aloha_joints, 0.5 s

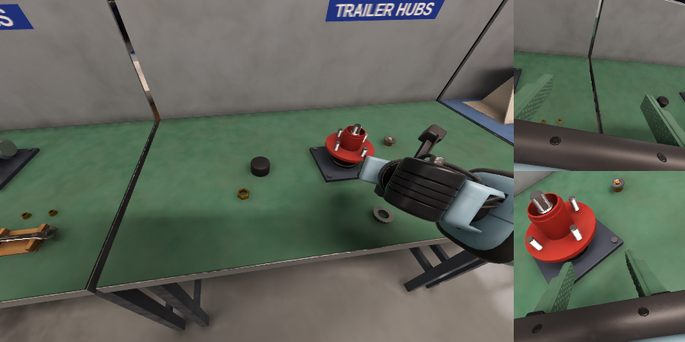R joints 92 53 -66 131 22 -100 -96, 547 -283 99, 77 -29 -57, -37 -93 -2, 63. L joints 12 74 89 134 -83 92 27, 330 445 389, 92 -9 -38, -9 -100 2, 110. Torso joints 374. Base. Camera 207 2 428, 70 1 -71, 2 -100 0
[0.217, 1.295, 1.560, 2.332, -1.455, 1.604, 0.478, 1.00, 1.604, 0.931, -1.158, 2.287, 0.384, -1.739, -1.671, 0.57, 0.374, 0.000, 0.000, 0.000]

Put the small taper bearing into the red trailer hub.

[0.215, 1.292, 1.559, 2.334, -1.456, 1.603, 0.477, 1.00, 1.525, 0.912, -1.268, 2.395, 0.319, -2.004, -1.390, 0.57, 0.375, 0.000, 0.000, 0.000]
